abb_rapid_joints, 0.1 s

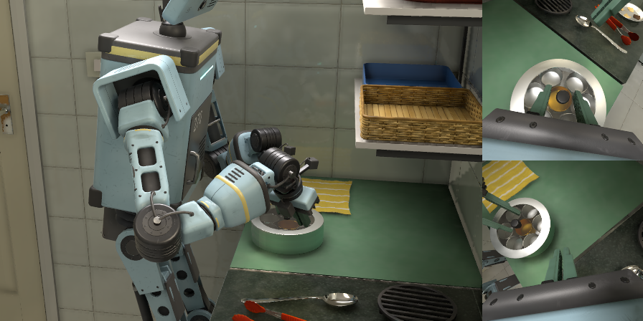R joints 27 51 -24 125 68 -78 -17, 384 -216 134, 26 48 -84, 88 -47 0, 5. L joints 17 8 -44 124 19 -81 -6, 334 -49 90, 37 -58 -73, -85 -52 -2, 42. Torso joints 515. Base. Camera 448 -1651 811, -14 93 -34, 99 15 0
T_ROB_R: MoveAbsJ [26.6,51.1,-24.0,125.4,67.9,-78.0,-16.6], vmax, fine, tool0;
T_ROB_R: g_MoveTo 4.7;
T_ROB_L: MoveAbsJ [17.4,8.0,-43.8,123.8,18.8,-81.3,-6.3], vmax, fine, tool0;
T_ROB_L: g_MoveTo 42.3;
Set_torso [515.4];
Set_base [0.0,0.0,0.0];

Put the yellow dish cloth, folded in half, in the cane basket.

T_ROB_R: MoveAbsJ [26.5,51.1,-24.0,125.3,67.9,-77.9,-16.7], vmax, fine, tool0;
T_ROB_R: g_MoveTo 7.4;
T_ROB_L: MoveAbsJ [19.2,7.4,-42.1,126.0,19.5,-85.2,-4.6], vmax, fine, tool0;
